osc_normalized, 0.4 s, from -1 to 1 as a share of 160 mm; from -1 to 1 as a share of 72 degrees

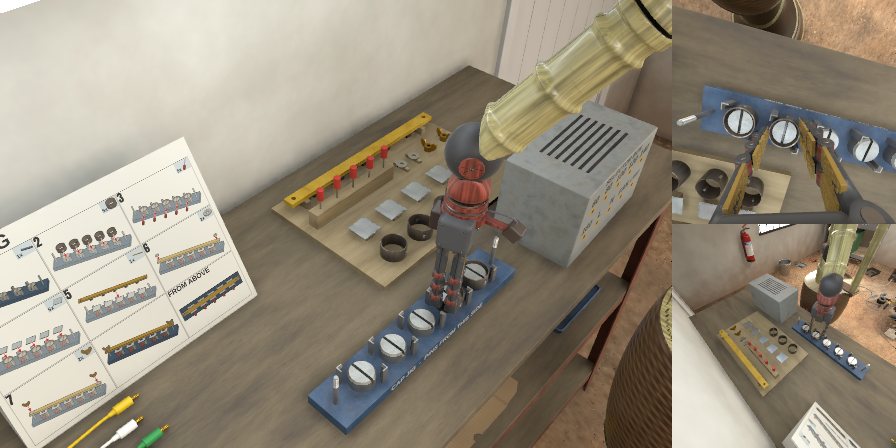R 400 311 908, 0 0 -100, -44 90 0, 48. Base. Camera -99 910 1740, 60 -44 -67, -59 -81 0

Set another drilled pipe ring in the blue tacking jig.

[0.002, 0.002, 0.000, -0.001, 0.001, 0.003, 0.04, 0.000, 0.000, 0.000]
